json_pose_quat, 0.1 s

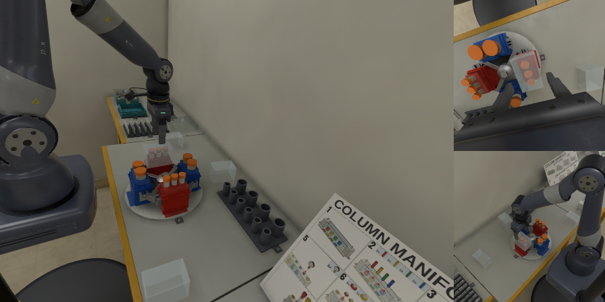R 389 109 991, 0 0 -100, 0 100 0, 71. Base. Camera 195 -583 1363, 50 70 -50, 85 -50 15
{"arm": {"position": [0.389, 0.109, 0.991], "rotation": [0.000, 0.000, 1.000, 0.001], "gripper": 0.071}, "base": [0.000, 0.000, 0.000]}

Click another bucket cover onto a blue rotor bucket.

{"arm": {"position": [0.405, 0.137, 0.988], "rotation": [0.000, -0.005, 1.000, 0.001], "gripper": 0.075}}
